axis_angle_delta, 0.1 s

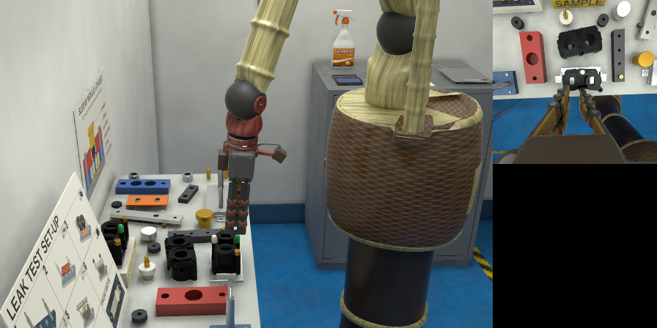R 304 454 979, 7 3 -100, 38 -93 0, 22. Camera -86 1485 1611, 30 -86 -41, -94 -33 0

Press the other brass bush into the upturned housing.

position: 2.9 -4.5 0.5; rotation: -0.84 0.42 -0.34 0.2
